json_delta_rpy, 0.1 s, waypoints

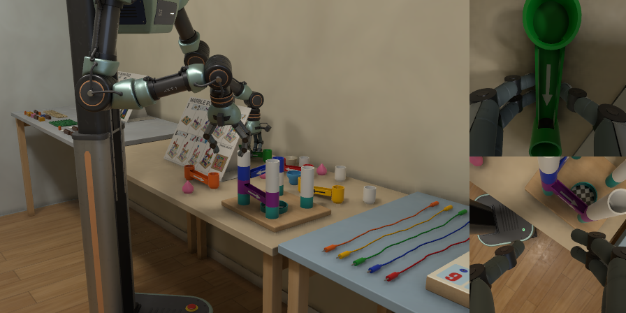R 334 -175 235, 6 35 -94, 99 -12 1, 55, tips 0 -37 146, 12 35 147, -12 36 146. L 343 559 31, 0 0 -100, -45 -89 0, 23, tips 0 20 146, 12 -20 147, -12 -20 147. Base. Camera 507 -1463 566, -12 96 -26, 99 12 -1

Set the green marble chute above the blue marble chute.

{"right": {"position": {"x": 0.2, "y": 0.9, "z": 0.3}, "rotation": {"roll": 0.2, "pitch": -0.2, "yaw": -0.2}, "grip": 0.45, "thumb": {"thumb_x": 0.0, "thumb_y": -0.7, "thumb_z": 0.0}, "index": {"index_x": 0.0, "index_y": 0.4, "index_z": 0.0}, "middle": {"middle_x": 0.0, "middle_y": 0.5, "middle_z": 0.2}}, "left": {"position": {"x": 0.4, "y": 0.0, "z": 4.6}, "rotation": {"roll": -0.2, "pitch": -0.4, "yaw": -0.7}, "grip": 0.06, "thumb": {"thumb_x": 0.0, "thumb_y": -12.3, "thumb_z": -4.6}, "index": {"index_x": 0.0, "index_y": 8.8, "index_z": -2.9}, "middle": {"middle_x": 0.0, "middle_y": 9.6, "middle_z": -3.6}}, "base": {"forward": 0.2, "left": 0.0, "turn_left": 0.0}}
